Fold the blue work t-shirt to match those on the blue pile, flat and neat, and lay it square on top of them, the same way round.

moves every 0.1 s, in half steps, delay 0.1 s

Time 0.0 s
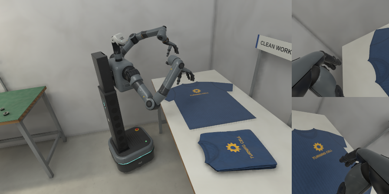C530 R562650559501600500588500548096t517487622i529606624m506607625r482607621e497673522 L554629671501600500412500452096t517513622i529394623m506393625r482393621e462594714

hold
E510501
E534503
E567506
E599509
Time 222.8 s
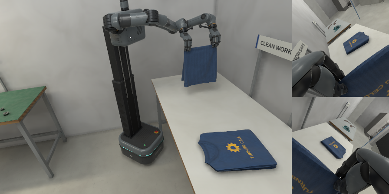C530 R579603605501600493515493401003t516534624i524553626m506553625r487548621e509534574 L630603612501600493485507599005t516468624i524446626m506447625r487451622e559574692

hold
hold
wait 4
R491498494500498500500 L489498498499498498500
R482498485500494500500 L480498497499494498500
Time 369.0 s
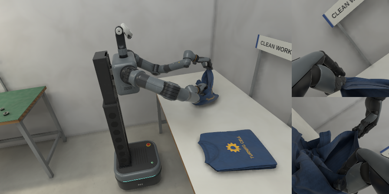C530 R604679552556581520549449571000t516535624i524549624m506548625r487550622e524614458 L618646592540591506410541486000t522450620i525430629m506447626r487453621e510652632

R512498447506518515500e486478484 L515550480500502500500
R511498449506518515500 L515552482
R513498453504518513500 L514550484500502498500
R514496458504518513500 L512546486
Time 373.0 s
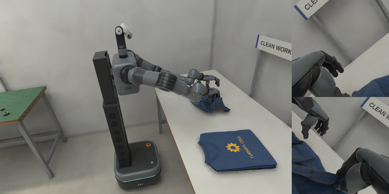C530 R611676525531594513587466537000t515536624i524549624m506549625r487546620e519598454 L626678575541591503409541492052t517488623i527420625m506420624r484420621e511653625

L500494498
L500494500
L498492500
L498492500
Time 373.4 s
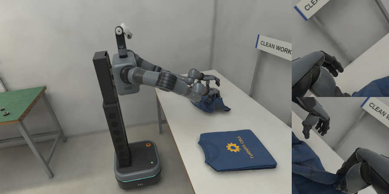C530 R611676525531594513587466537000t515536624i524549624m506549625r487546620e520598454 L626678575541591503409541492052t517487623i527419624m506419624r484419621e511652625

L500492502
L497488506
L494482511e495506505
L493478517e493506509
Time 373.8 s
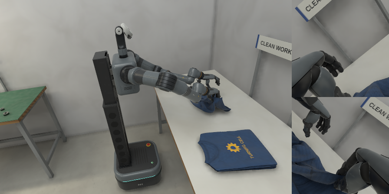C530 R611676525531594513587466537000t515536624i524549624m506549625r487546620e520598454 L626675575541591503409541493052t517487623i527419624m506419624r484419621e511652626

L491472519
L491468521
L491468521
L491468521
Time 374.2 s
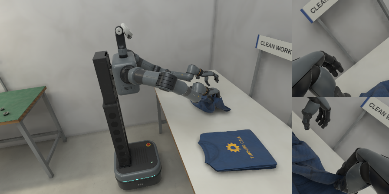C530 R611676525531594513587466537000t515536624i524549624m506549625r487546620e520598454 L624670579541591503409541492052t517487623i527419624m506419624r484419621e510653629

L491468521
L491468521
L491470519
L492476515
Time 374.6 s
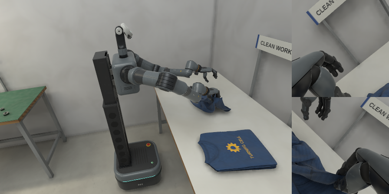C530 R611676525531594513587466537000t515536624i524549624m506549625r487546620e520598454 L622663584541591503409541492052t517487623i527419624m506419624r484419621e510652633

L494482513
L497488508
hold
hold
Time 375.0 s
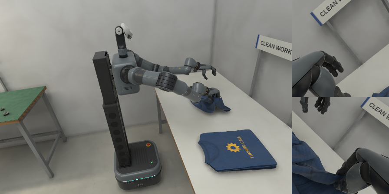C530 R611676525531594513587466537000t515536624i524549624m506549625r487546620e520598454 L621659587541591503409541492052t517487623i527419624m506419624r484419621e509652635

hold
hold
L492502513500506498500
L484504528500510498500
L478506539501512496500
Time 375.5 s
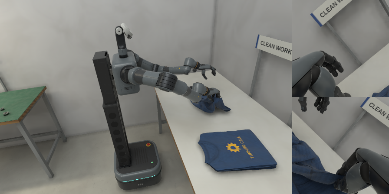C530 R611676525531594513587466537000t515536624i524549624m506549625r487546620e520598454 L620659588541591503409541495052t517487623i527419624m506419624r484419621e508652636

L474510543501516496500
L471514546501518496500e457508560
L470516550501518496500e453504562
L468522552501518496500e447504559
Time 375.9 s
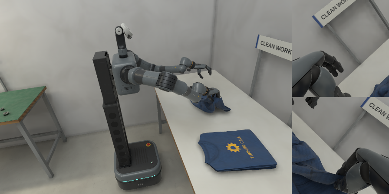C530 R611676525531594513587466537000t515536624i524549624m506549625r487546620e520598454 L614661598544590498411544506052t517487623i527419624m506419624r484419621e500655648

L466528556501520494500e443500560
L465530560501520494500
L465532560501520494500
L465538560501522494500
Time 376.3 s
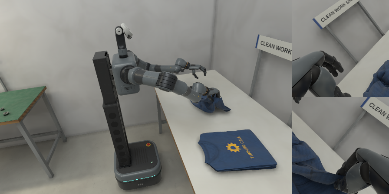C530 R611676526531594513587466537000t515536624i524549624m506549625r487546620e520598454 L607667610548588492415548520052t517487623i527419624m506419624r484419621e488655661

L465540560499522496500
L467540560499522496500
L468542556501520494500
L468544554501520494500
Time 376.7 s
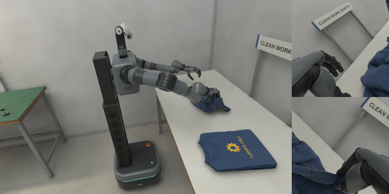C530 R611676526531594513587466537000t515536624i524549624m506549625r487546620e520598454 L599676623550585484422552534052t517487623i527419624m506419624r484419621e475649673

L470542550501518496500
L473540549501516496500
L476538541500514498500
L486534528500510498500
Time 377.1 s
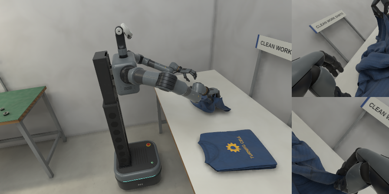C530 R611676525531594513587466537000t515536624i524549624m506549625r487546620e519598454 L593685633550584478429554545052t517487623i527419624m506419624r484419621e470637680

L494526511
L498516502
hold
hold
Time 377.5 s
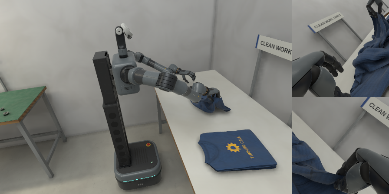C530 R611676525531594513587466537000t515536624i524549624m506549625r487546620e520598454 L592690636550583476431555547052t517487623i527419624m506419624r484419621e471634682

hold
L502500498503498507500t500496500i500503500m500502500r500503500
L503500494504494513500t500495500i500502500m500501500
L503500492504492515500t500490499i500505500m500502500r500503500
L503504490506490517500t499500500i500500501m500500501
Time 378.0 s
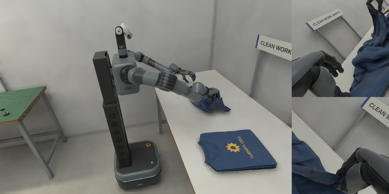C530 R611676526531594513587466537000t515536624i524549624m506549625r487546620e520598454 L592690636547586479427551546047t517485623i526421624m506420624r485421621e472633682

L505506491505488521500t500495500i500504500m500502500
L507506491507488521500t500503501i500501500m500502500
L508508489507488523500
L508512489507488523500i500499500
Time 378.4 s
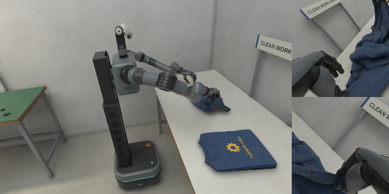C530 R611676526531594513587466537000t515536624i524549624m506549625r487546620e520598454 L593691634535593486417538541041t517480623i526424625m506422624r485423621e475633681

L508514489507488523500
L506518489507488523500
L507518491507486523500
L507520491507488523500
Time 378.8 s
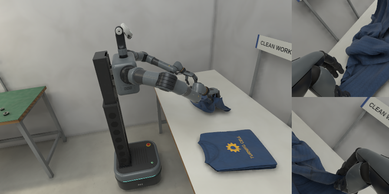C530 R611676525531594513587466537000t515536624i524549624m506549625r487546620e520598454 L594695632519598493408520534043t517483624i526423625m506423624r485423621e482632678

L505520491507490521500
L505520493508490517500
L505518495505492511500
L503514496501496506500
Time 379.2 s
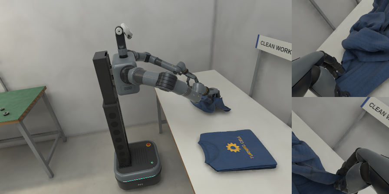C530 R611676525531594513587466537000t515536624i524549624m506549625r487546620e520598454 L594700630503600499404503527044t517483624i526423625m506423624r485423621e490633674

L500508500
hold
hold
hold
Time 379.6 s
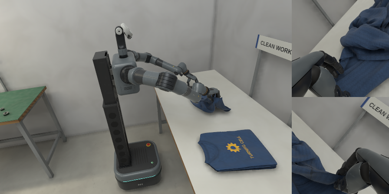C530 R611676526531594513587466537000t515536624i524549624m506549625r487546620e520598454 L595702630500600500403500525044t517483624i526423625m506423624r485423621e491634673

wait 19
L500516500
L500530500
L500522500
hold
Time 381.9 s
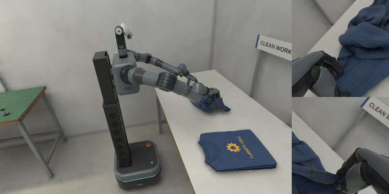C530 R611676525531594513587466537000t515536624i524549624m506549625r487546620e520598454 L595705630500600499403500525044t517483624i526423625m506423624r485423621e491635672

L498500500
hold
hold
hold
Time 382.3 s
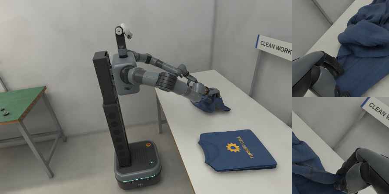C530 R611676525531594513587466537000t515536624i524549624m506549625r487546620e520598454 L595706630500600500403500525044t517483624i526423625m506423624r485423621e491636672

L500502500
L500504500
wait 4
Lt500494500i500505500m500505500r500505500
L500502500
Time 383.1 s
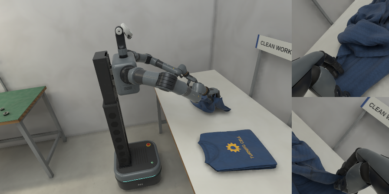C530 R611676525531594513587466537000t515535624i524549624m506549625r487546620e520598454 L595706630500600500403500525043t517483624i526423625m506423624r485423621e491636671

Lt500494500i500505500m500505500r500505500
Lt500495500i500505500m500505500r500505500
Lt500495500i500505500m500505500r500505500
Lt500495500i500505500m500505500r500505500
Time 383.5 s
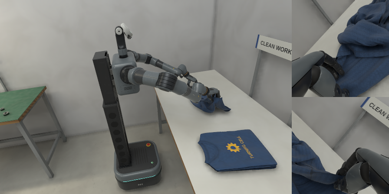C530 R611676525531594513587466537000t515535624i524549624m506549625r487546620e520598454 L595706630500600500403500525031t517477624i526429625m506429624r485429621e491636671

Lt500495499i499505500m500505500r500505500
Lt500494499i499505500m500505500r500505500
Li499506500m500505500r500505500
Li499506500m500505500r500505500
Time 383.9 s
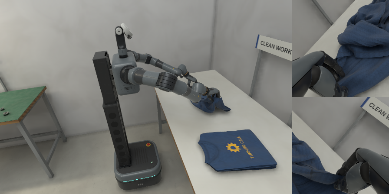C530 R611676525531594513587466537000t515535624i524549624m506549625r487546620e520598454 L595706630500600500403500525020t517471623i525434625m506435624r486435621e491636671

Lt500497500i499506499m500505500r500505500
Lt500497500i499507499m500505500r500505500
Lt500497500i499506500m500505500r500505500
Lt500496500m500505500r500505500
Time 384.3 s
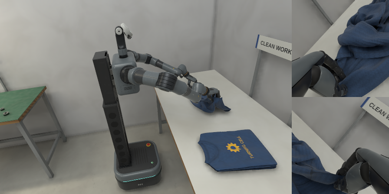C530 R611676525531594513587466537000t515535624i524549624m506549625r487546620e520598454 L595706630500600500403500525010t517467623i525441625m506441625r486441621e491636671

Lt500495500i499506500m500505500r500505500
L500502500t500495500i499507499m500506500r500505500
Lt500494499i499508498m500506499r500505500
Lt500497499m500507499r500505500
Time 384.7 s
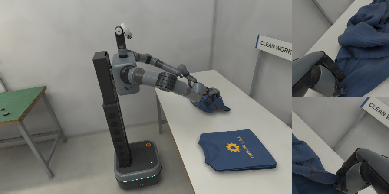C530 R611676525531594513587466537000t515535624i524549624m506549625r487546620e520598454 L595706630500600500403500525004t517466624i524446626m506445626r487448621e491636671

Lt501493498i500504498m500503498
Lt501485496i499508497m500504497
R500500500 Lt502478493i499511496m500506497
Lt502477492i499513495m500507497
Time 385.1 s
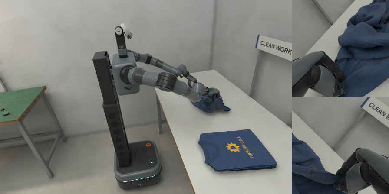C530 R611676525531594513587466537000t515535624i524549624m506549625r487546620e520598454 L595706630500600500403500525002t517466624i524448625m506447625r487452621e491636671

hold
hold
L502504500
hold
L502502500
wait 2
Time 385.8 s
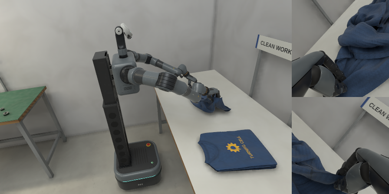C530 R611676525531594513587466537000t515535624i524549624m506549625r487546620e520598454 L595706630500600500403500525001t516465624i524448625m506447625r487452621e492636671

L502502498
L504502499
hold
hold
L502502500
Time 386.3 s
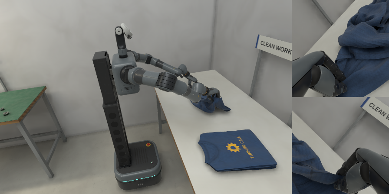C530 R611676525531594513587466537000t515535624i524549624m506549625r487546620e519598454 L596706629500600500403500525001t516465624i524448625m506447625r487452621e492636671

hold
L504500499
hold
L502500500
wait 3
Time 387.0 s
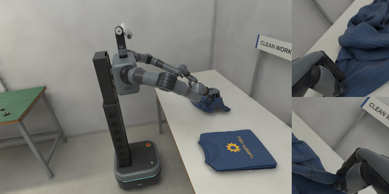C530 R611676525531594513587466537000t515535624i524549624m506549625r487546620e519598454 L596706629500600500403500525001t516465624i524448625m506447625r487452621e492636671

hold
L500500500
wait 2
L500492500
L500486500
L502482500
L500482500e503484505
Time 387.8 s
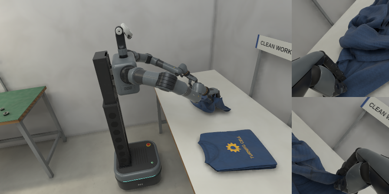C530 R611676525531594513587466537000t515535624i524549624m506549625r487546620e519598454 L596704629500600500403500525001t516465624i524448625m506447625r487452621e492635671

L500482500
L500484500
L500482500
L500482500
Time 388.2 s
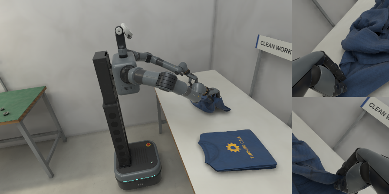C530 R611676525531594513587466537000t515535624i524549624m506549625r487546620e520598454 L596700629500600500403500525001t516465624i524448625m506447625r487452621e492633672

L500482500
L500482500
L500482500
L500484500
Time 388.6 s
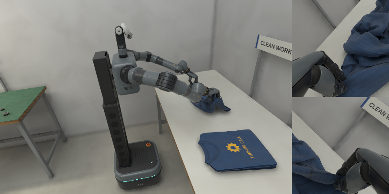C530 R611676525531594513587466537000t515535624i524549624m506549625r487546620e520598454 L596696629500600500403500525001t516465624i524448625m506447625r487452621e492631673

hold
hold
hold
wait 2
R500500502e493518491
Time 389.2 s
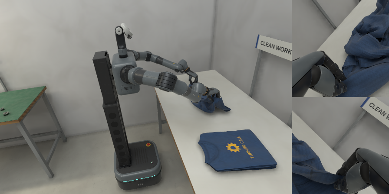C530 R611676525531594513587466537000t515535624i524549624m506549625r487546620e520598454 L596695629500600500403500525001t516465624i524448625m506447625r487452621e492630673

Re490534486
Re486538484 L500498500
Re486538484
Re488540488
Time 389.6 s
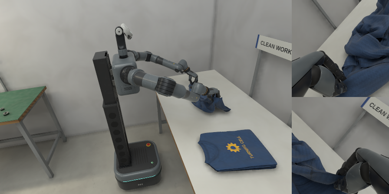C530 R611676526531594513587466537000t515535624i524549624m506549625r487546620e518603452 L596695629500600500403500525001t516465624i524448625m506447625r487452621e492631673

R500498502e487542490
Re485546490
Re485546492
Re485548494
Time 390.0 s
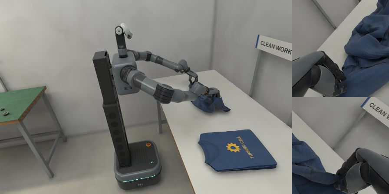C530 R611676526531594513587466537000t515535624i524549624m506549625r487546620e515612449 L596695629500600500403500525001t516465624i524448625m506447625r487452621e492630673

R500498500e484548496
R500498502e486552500
Re485558504
Re481562505
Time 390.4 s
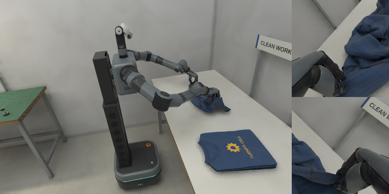C530 R611676526531594513587466537000t515536624i524549624m506549625r487546620e511623448 L596695629500600500403500525001t516465624i524448625m506447625r487452621e492630673

Re480564509
R498494498500502498500 L495490505500500498500
R495488493 L490480513501498496500
R493482491500502498500 L488474516501496496500
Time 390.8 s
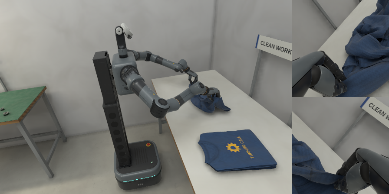C530 R611676525531594513587466536000t515536624i524549624m506549625r487546620e508634450 L596693630501600500403501525001t516465624i524448625m506447625r487452621e492630674

R492482489 L485472518499496496500
R492482487500502500500 L485468520499496494500
R490480486500502500500 L485466520499496494500
R490478486500502498500 L483464522499496494500
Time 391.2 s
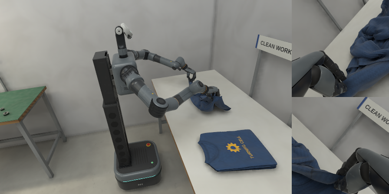C530 R609672522532594513587465535000t515536624i524549624m506549625r487546620e506632447 L593687634506600499402506522001t516465624i524448625m506447625r487452621e486627678

R488476486500504498500 L483460522499496494500
R488474484 L480460523499496494500
R486474484500502500500 L478460523497496493500
R486472486502502500500 L478458523497494493500
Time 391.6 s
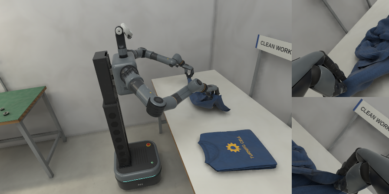C530 R606666519533593512587464533000t515536624i524549624m506549625r487546620e503628444 L589678639511599499402511518001t516465624i524448625m506447626r487452621e480622682

R484472486500504498500 L479456521499494492500
R482470485500504498500 L477456521499494492500
R482470485 L477456521497494492500
R482468485500502498500 L477454519499494492500
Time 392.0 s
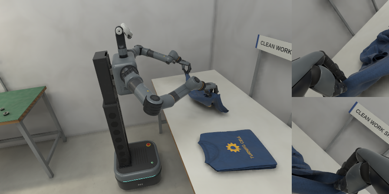C530 R603660516535593512588463531000t515536624i524549624m506549625r487546620e499623441 L584669644517599498402517513001t516465624i524448625m506447626r487452621e471616685

R480468487500504498500 L477456519499494492500
R478468487500504498500 L477456519499494492500e463456507
R478468487500504498500 L477454517499496492500
R476466486500504498500 L476456515499496492500
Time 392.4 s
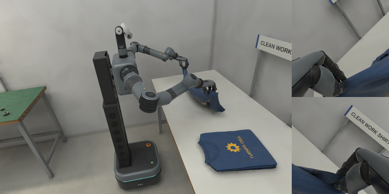C530 R598653513537592512588462529000t515536624i524549624m506549625r487546620e495616438 L580659648524597498403524509001t516465624i524448625m506447626r487452621e463608687

R476466486500504498500 L474458512499494492500
R476468486503504496500 L472456512499494492500
R476468486503504496500 L472458512499496494500
R476468486500504498500 L472458510501496494500
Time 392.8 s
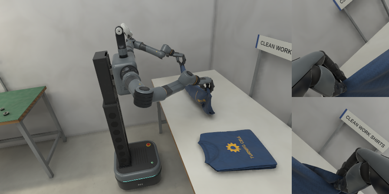C530 R593646511539591512588459526000t515536624i524549624m506549625r487546620e488607436 L574649651530595499405530505001t516465624i524448625m506446626r487452621e454598687

R478466487500504498500e470398512 L472458510501494492500
R477466489501504496500 L473462508499494492500
R475470492 L473462506499496492500
R473472492500502500500 L473466506499496494500
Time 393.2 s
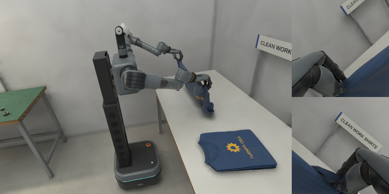C530 R588638509542590511587457524000t515536624i524549624m506549625r487546620e482584439 L568640652536593500407536501001t516465624i524448625m506446626r487452621e446584683

R475470488500504498500 L473468506499496494500
R478470487502504498500 L473466504499496494500
R477472489502504498500 L475468502501496494500
R479474491 L477470503501496494500
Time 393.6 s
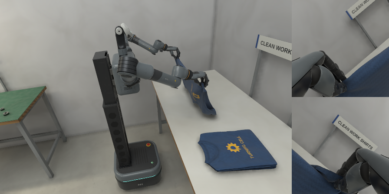C530 R582632507543589511587455521000t515536624i524549624m506549625r487546620e474569446 L563632654541591501409541498001t516465624i524448625m506446626r487452621e439574677

R479476495498502498500 L477474503499496494500
R480476495498502498500 L479476503501496494500
R482478495500502498500 L482476501501498496500
R485480494500502498500 L484478500501498496500
